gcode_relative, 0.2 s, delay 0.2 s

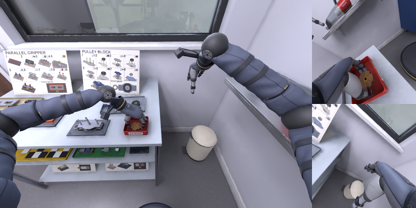R 619 -112 203, 0 0 -100, 100 0 0, 96, tips 15 -12 123, 21 106 124, 4 106 125, -13 107 122, -28 104 102. L 483 149 19, 0 0 -100, -12 99 0, 49, tips 15 -11 124, 24 -75 125, 6 -75 125, -10 -43 56, -22 -42 51. Base. Camera 134 9 491, 74 8 -66, 11 -99 0

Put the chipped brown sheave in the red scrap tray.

T2 G91 G1 X8.7 Y2.0 Z34.0 A0.0 B0.0 C5.0 S67.9
T2 M100 (thumb) 0.1 7.0 0.0
T2 M100 (index) 0.1 -10.0 0.0
T2 M100 (middle) 0.0 -10.6 0.0
T2 M100 (ring) 0.5 1.5 1.9
T2 M100 (little) 0.1 2.0 2.1
